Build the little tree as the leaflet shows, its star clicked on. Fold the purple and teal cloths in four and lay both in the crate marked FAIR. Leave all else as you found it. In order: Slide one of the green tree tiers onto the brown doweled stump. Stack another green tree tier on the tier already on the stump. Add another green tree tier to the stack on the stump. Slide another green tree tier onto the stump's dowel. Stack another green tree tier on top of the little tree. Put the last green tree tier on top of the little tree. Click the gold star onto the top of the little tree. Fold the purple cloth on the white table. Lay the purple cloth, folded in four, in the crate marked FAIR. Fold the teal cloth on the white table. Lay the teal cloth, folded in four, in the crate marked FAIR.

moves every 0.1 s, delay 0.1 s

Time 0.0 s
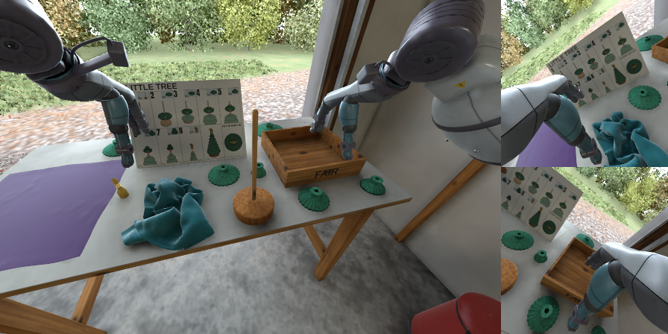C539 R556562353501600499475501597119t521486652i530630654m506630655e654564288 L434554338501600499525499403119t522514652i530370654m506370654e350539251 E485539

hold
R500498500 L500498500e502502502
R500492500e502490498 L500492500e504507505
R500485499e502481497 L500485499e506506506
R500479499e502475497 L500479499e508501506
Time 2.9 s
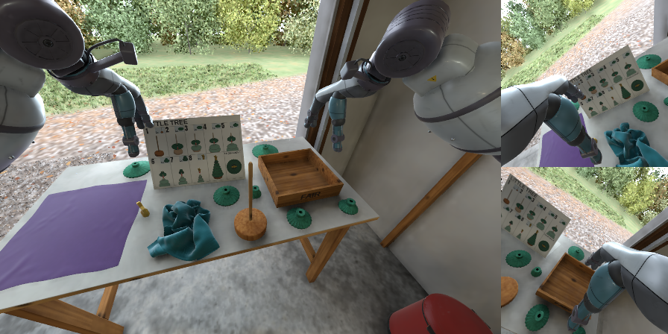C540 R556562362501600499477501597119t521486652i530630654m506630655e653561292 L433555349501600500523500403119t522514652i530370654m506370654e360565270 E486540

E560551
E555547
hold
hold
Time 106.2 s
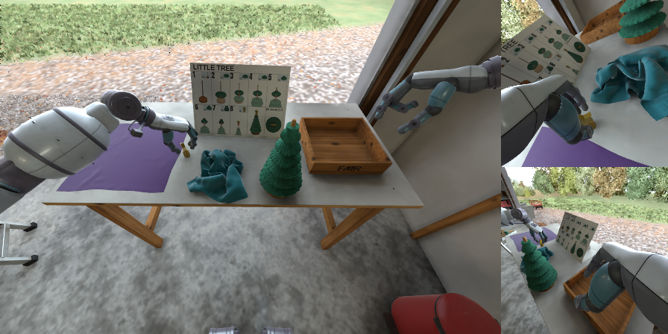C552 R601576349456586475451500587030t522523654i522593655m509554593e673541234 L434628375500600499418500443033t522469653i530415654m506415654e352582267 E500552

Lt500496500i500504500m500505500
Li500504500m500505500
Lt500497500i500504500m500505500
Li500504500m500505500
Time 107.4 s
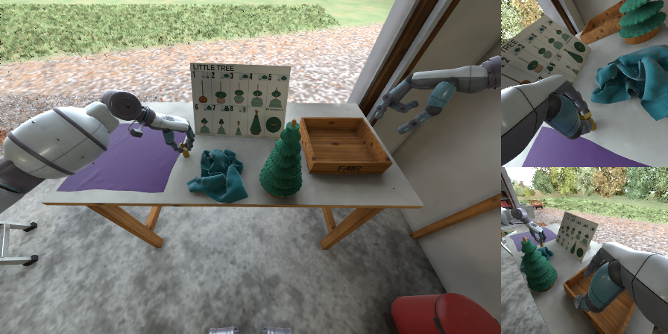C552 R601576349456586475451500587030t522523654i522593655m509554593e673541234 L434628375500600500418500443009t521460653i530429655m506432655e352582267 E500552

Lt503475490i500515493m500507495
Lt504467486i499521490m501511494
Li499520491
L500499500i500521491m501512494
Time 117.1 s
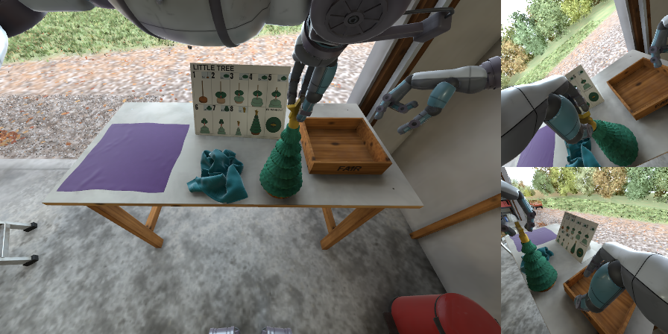C552 R601576349456586475451500587030t522523654i522593655m509554593e673541234 L531558338497600504499504400039t521472653i530413655m506413655e417503323 E500552

Lt500501500i499498500
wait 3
Rt500499500i500502500m500500501
Rt499491501i501511501m499501513
Rt499478501i501521501m498512538
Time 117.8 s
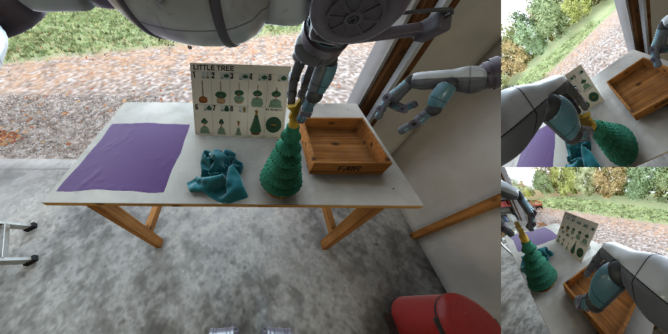C552 R601576349456586475451500587035t521520654i522597655m508554597e673541234 L531558338497600504499504400040t521472653i529412655m506412654e417503323 E500552

Rt500471499i506529499m497547555
Rt501475497i503523497m498571543
Rt501484497i506514497m499560519
hold
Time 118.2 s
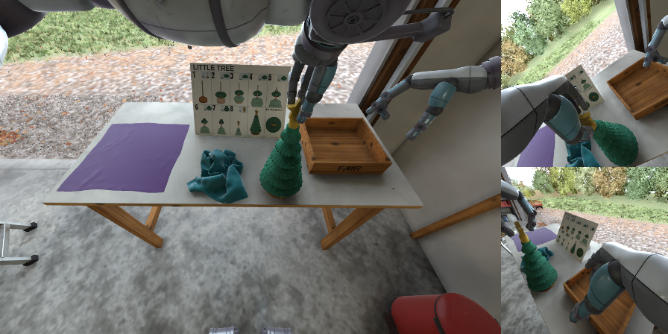C552 R601577349456586475451500587108t521491653i526626654m505612655e673541234 L531558338497600504499504400040t521472653i529412655m506412654e417503323 E500552

Ri503502500m500510499
hold
hold
hold
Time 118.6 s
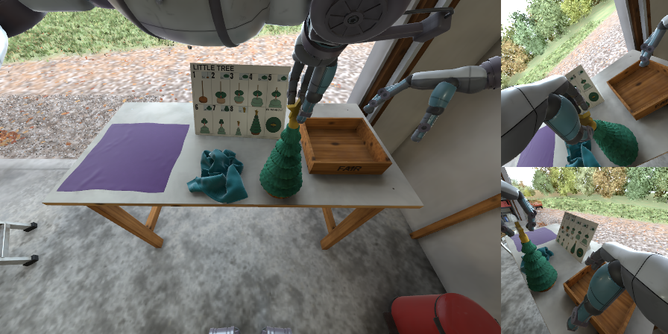C552 R601576349456586475451500587119t522486652i530630653m505630654e673541234 L531558338497600504499504400040t521472653i529412655m506412654e417503323 E500552

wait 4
R499500500t500503501m500499500
R493497503500501499500t500509501i500496501m500495500 L500496500
R486494506501503497500t500512501i500493501m500492500 L500490500
R477491510501505495500t500513501i500491501m500490501 L500483500
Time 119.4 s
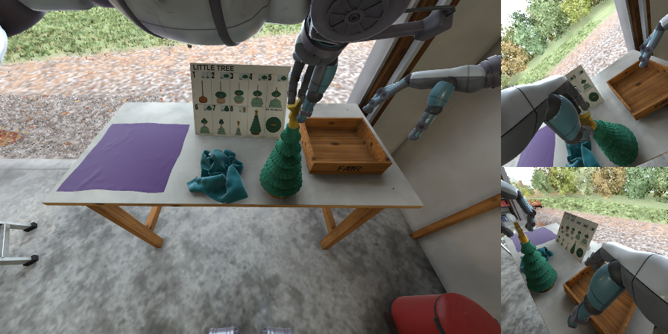C552 R597575351458588477454501589106t522497653i530623655m505624654e672541235 L531556338497600504499504400040t521472653i529412655m506412654e417502323 E500552

R470489513502506494500t499511500i500491500m500490500 L500478501
R462486517502507493500t499511500i500490500m500489500 L499473501e499484494
R458484519502508492500t500511500i500490500m500489500 L497470502
R455482520502509491500t500511500i500490500m500490500 L493474504
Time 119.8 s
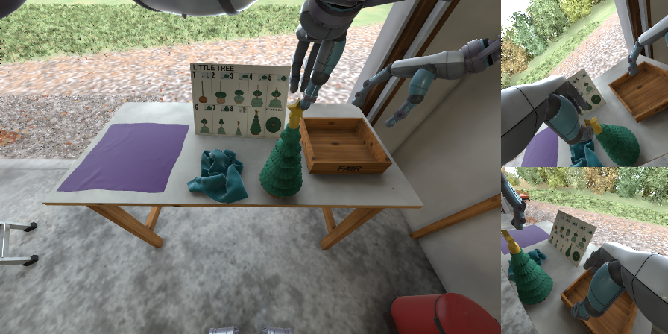C552 R585570357464591482462503592082t521509653i530612655m505611654e670543246 L531546339497600504499504400040t521472653i529412655m506412654e416496321 E500552

R454482521503509491500t500511500i500490500m500490500 L487483507t500501500i500499500m500499500
R453483521503509491500t500510500i500490500m500490500 L479496511499500500500t500505500i500495500m500495500
R453483522503509491500i500490500m500489500e478496551 L473506514
R452483521503508491500t500501500i500495500m500495500e474492553 L467519518499500499500
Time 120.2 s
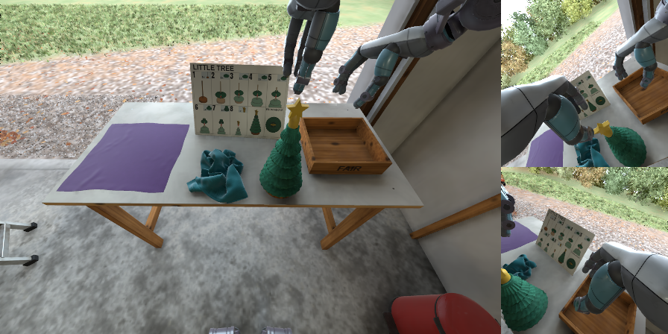C552 R564563367475596490476504597055t521522653i530597655m505596655e662543265 L522544344497600503499503400049t521476653i529407655m506407655e409497319 E500552

R453483521502508491500t500501500i500495500m500495500 L463527520
R453484521502509491500t500500499i500498500m500499500 L461532521
R453483522502509491500t500505499i500496499m500498499 L461533520e461525488
R454483521503509491500t500501500i500498500m500499500 L462533520e462523486
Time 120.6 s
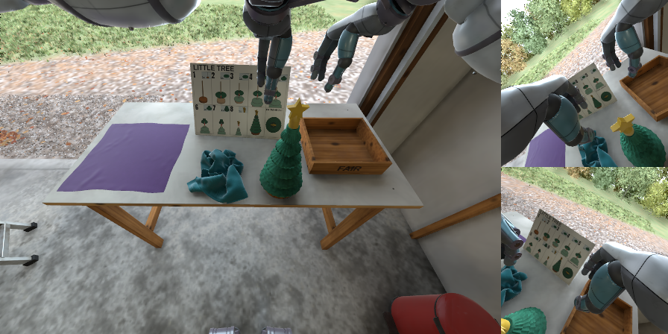C552 R546556376486599495488504599049t521524652i530593654m505594654e649539287 L507556352497600503499503400050t521477653i529407655m506407655e393507315 E500552

R455484520503508491500t500501500i500497500 L461533520499500500500e462523484
R460485518502508491500t500499500i500500501 L461532520499500499500e464525483
R465489515501507492500t500499500i500501500 L461533521e466524482
R473490513502505494500 L462531521
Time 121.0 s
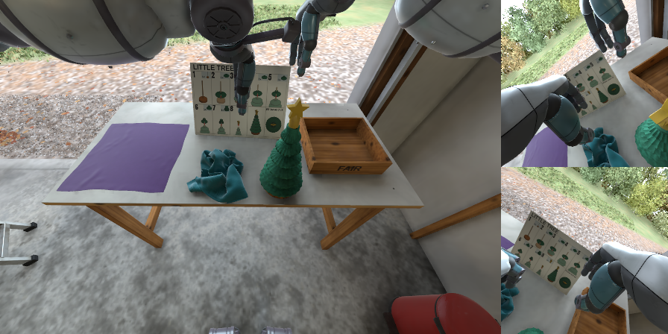C552 R533550383496600498498502600049t521523653i530593655m505593654e632532305 L493568359498600502499502400050t521477653i529407655m506407655e379517308 E500552

R480495509501503496500 L462533520
R490496505501502498500 L462532520500500500500
L462532520e472520479
L462532521499500499500e475516479
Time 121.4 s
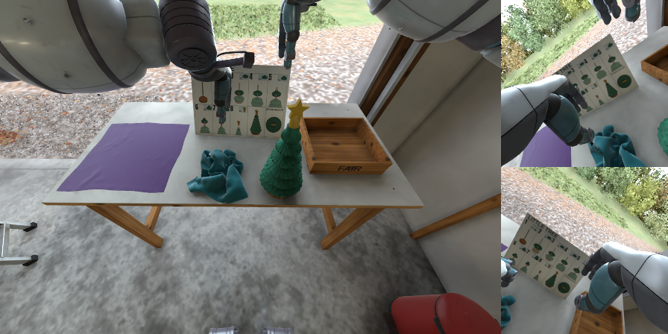C552 R527549385500600500502500600050t521523653i530593655m505593654e625530310 L476582368498600501499501400050t521477653i529407655m506407655e368526301 E500552

L462532521
L461532521
L461534520
L462532521
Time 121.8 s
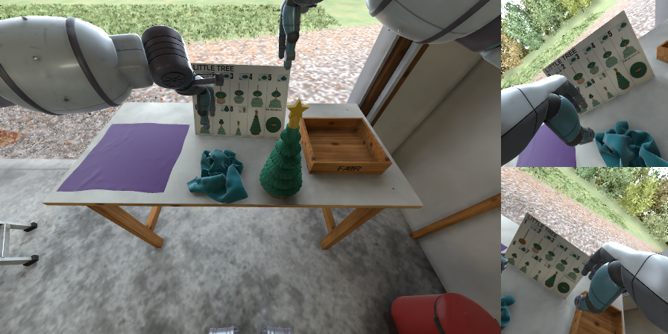C552 R527549385500600500502500600050t521523653i530593655m505593654e626530310 L462594376499600500499500400050t521477653i529407655m506407655e359533293 E500552

L463531520500500499500e486512484
L467528518e488508486
L471523515
L477518512500500500500
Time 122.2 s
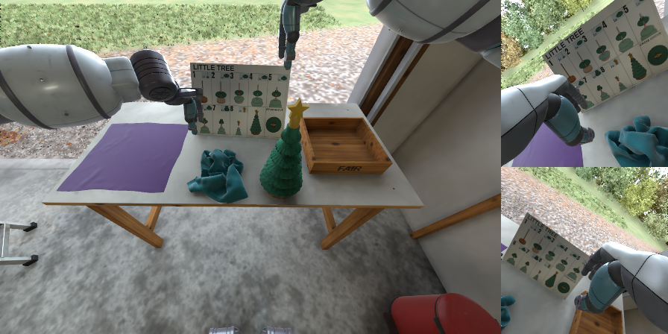C552 R527549385500600500502500600050t521523653i530593655m505593654e626530310 L447606384500600500499500400050t521477653i529407655m506407655e355537287 E500552

L483514508
L492508505
hold
L500500500
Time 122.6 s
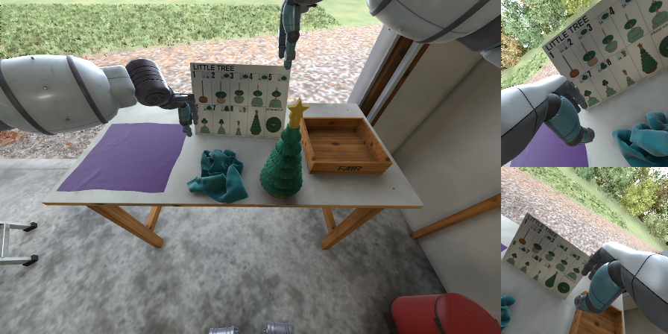C552 R527549385500600500502500600050t521523653i530593655m505593654e626530310 L444609386500600499499499400050t521477653i529407655m506407655e354539286 E500552

hold
hold
hold
B500503500
B500506500
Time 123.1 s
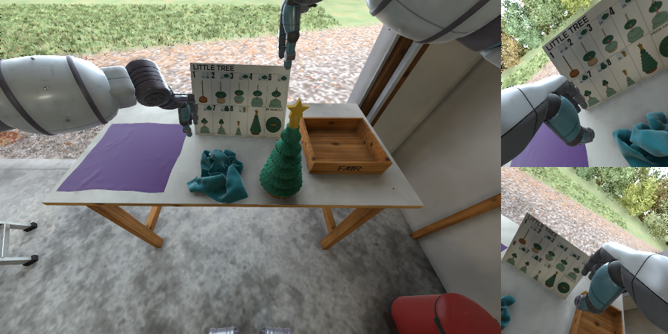C552 R527549385500600500502500600050t521523653i530593655m505593654e625530310 L444609386500600500499500400050t521477653i529407655m506407655e353539286 E500552

B500509500
B499512500
B499515499
B499518499
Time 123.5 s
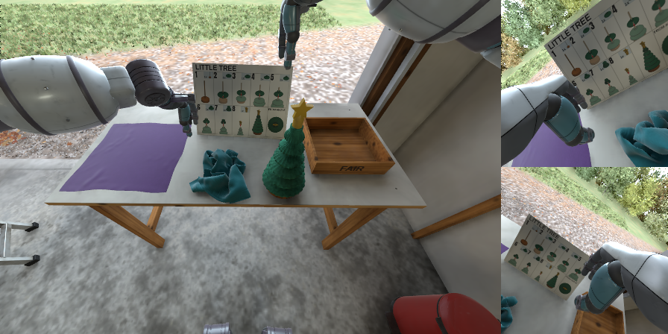C552 R527549385500600500502500600050t521523653i530593655m505593654e625530309 L444609385500600499499499400050t521477653i529407655m506407655e352539286 E500552

B499521499
B499524499
B499526499
B499528499
